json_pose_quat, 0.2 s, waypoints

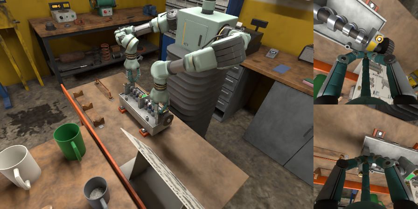R 391 -197 178, 0 0 -100, 24 97 0, 8, tips 0 -12 147, 11 6 147, -11 6 146. L 446 133 178, 0 1 -100, -87 49 1, 8, tips 0 12 146, 11 -5 146, -11 -6 146. Base. Camera 885 609 780, -50 -57 -65, -77 63 5
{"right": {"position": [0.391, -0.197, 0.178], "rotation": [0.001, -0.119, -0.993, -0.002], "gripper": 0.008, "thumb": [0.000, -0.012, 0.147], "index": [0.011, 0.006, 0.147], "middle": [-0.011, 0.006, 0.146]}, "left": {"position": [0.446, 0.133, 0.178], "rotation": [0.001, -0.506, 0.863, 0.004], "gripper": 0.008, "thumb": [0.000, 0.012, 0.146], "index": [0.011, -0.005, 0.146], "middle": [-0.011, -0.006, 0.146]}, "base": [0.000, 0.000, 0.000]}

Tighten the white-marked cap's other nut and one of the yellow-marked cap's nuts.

{"right": {"position": [0.391, -0.196, 0.179], "rotation": [0.002, -0.123, -0.992, -0.003], "gripper": 0.000, "thumb": [0.000, 0.000, 0.141], "index": [-0.004, -0.002, 0.139], "middle": [0.002, -0.003, 0.138]}, "left": {"position": [0.446, 0.133, 0.179], "rotation": [0.001, -0.503, 0.864, 0.004], "gripper": 0.000, "thumb": [0.000, -0.004, 0.138], "index": [-0.007, 0.007, 0.134], "middle": [0.009, 0.004, 0.133]}}
